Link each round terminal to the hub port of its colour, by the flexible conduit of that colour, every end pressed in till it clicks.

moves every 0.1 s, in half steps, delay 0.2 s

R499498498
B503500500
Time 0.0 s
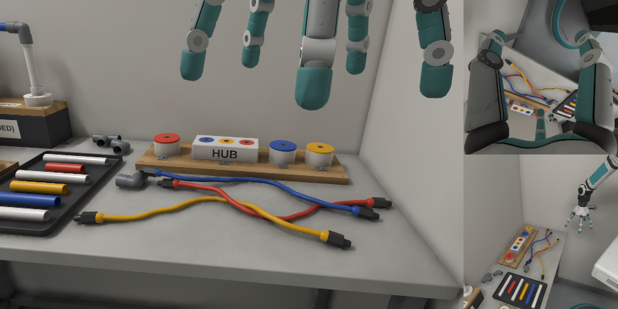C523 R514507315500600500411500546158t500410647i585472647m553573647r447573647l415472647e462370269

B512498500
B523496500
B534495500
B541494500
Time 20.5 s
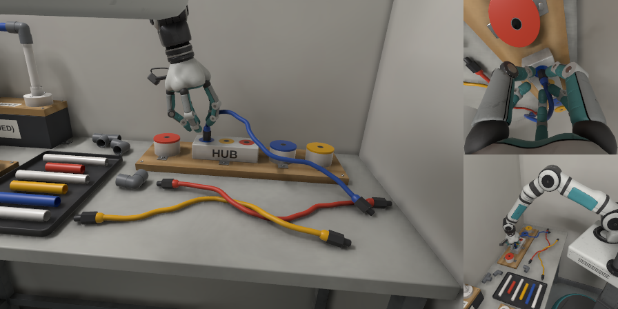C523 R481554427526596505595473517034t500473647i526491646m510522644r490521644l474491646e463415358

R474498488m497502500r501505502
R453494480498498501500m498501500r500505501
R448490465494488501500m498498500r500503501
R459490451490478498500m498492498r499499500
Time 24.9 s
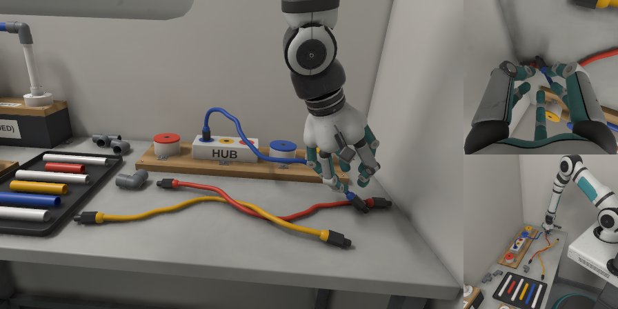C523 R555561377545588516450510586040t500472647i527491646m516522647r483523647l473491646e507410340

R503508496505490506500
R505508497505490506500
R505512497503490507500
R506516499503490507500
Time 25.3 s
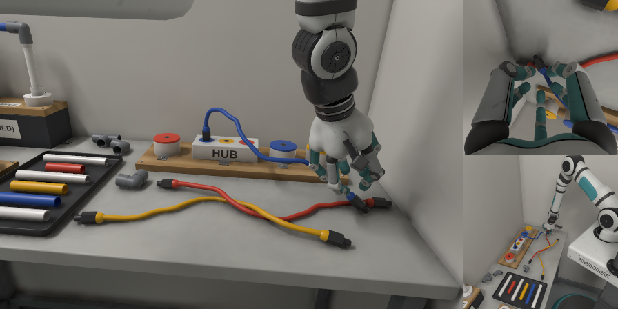C523 R556563377539589523443504582040t500472647i527491646m516522647r483523647l473491646e510410337

R510520502502492504500
R509524505501496502500t500502500i499500500m499498500r501498500l501500500
R506520504t500506500i496501500m497496500r503495500l504501500
R505512502t500509500i492502500m495493500r505493500l508502500
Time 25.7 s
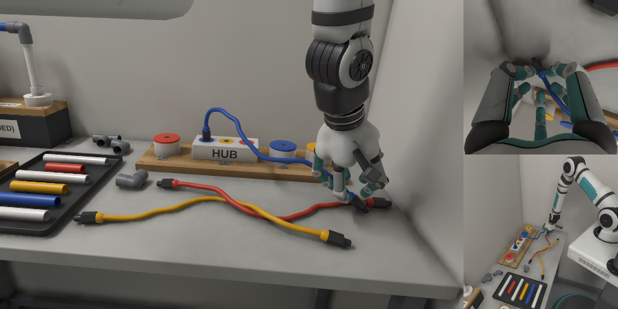C523 R558567378534590527438500578040t500472647i527491646m516522647r483523647l473491646e514414336

R502506499t500506500i490503500m497496500r504496500l510503500
Rt500505500i495502500m497495500r504495500l505502500
Rt500504500i495502500m497496500r503496500l505502500
Rt500505498i494502497m495494497r505494497l506502497
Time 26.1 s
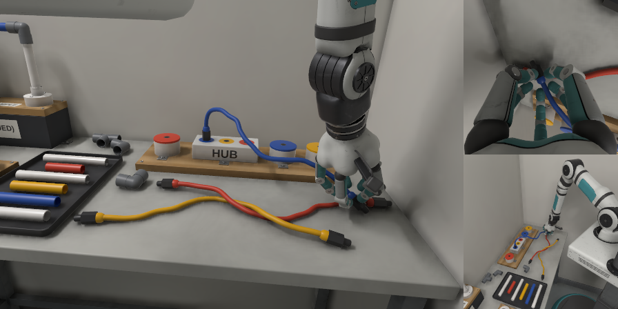C523 R559570378533590527437499578026t500480647i520493647m512517647r487517647l480493647e515417337

Rt500515492i481506488m487483487r514483487l519506488
Rt500510495i488504493m490488492r510488492l512504493
Rt500504499i498501500m494495497r506495497l502501500
hold
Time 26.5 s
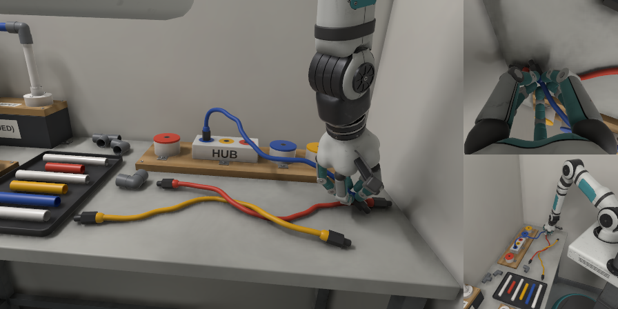C523 R559570378533590527437499578016t500485645i511496643m512512646r489512646l489496643e515417337

hold
R500492500m493495496
R499482503i498500499r507494496l502500499
R496464506t500503498m493495496
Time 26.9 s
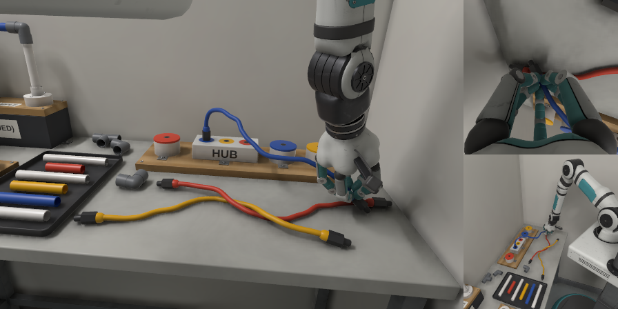C523 R558570378533590527438500578016t500487645i510497643m512512646r489512647l490497644e515417337

R494450507l502501499
R494446507t500503499m493496497
R494454507t500501500i500500501m494498498r505498498l500500501
R495470504i501500501m495499498r505499498l499500501
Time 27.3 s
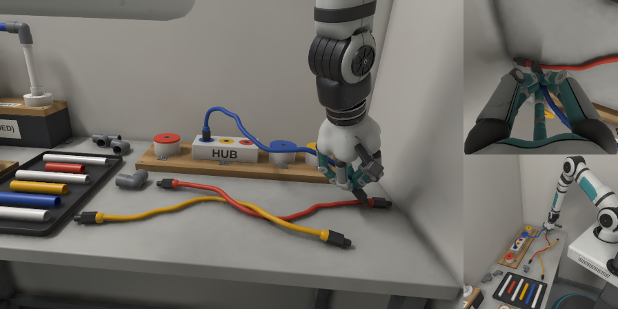C523 R558563380533590527437499578013t500487645i510497643m512510646r489510646l490497643e513411336

R498484501i502499501m495499499r505499499l498500501
Rt500497501i505498502m497503500r503503500l495498502
Rm497503500r503503500
Ri504499502m496503500r504503500
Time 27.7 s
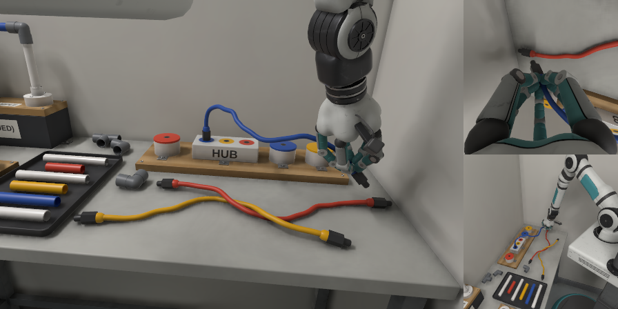C523 R557556381533590527437499578014t500487646i510497644m512511646r488511646l490497644e510406334

Rm495502500
Rl499500501
Rm494500499r505500499
Rm494499498r506500498
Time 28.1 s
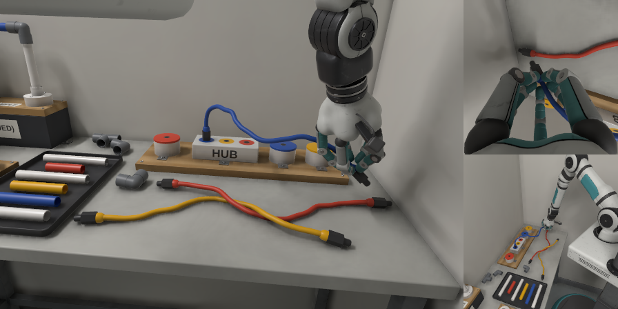C523 R557556381533590527437499578020t500484647i515495646m512514648r488514648l485495646e510406334

Rm494499498r506499497
Rm493498498r507499497
R494494510500500504500m493498498r507499497
R484488527501500515500m493498497r508498497
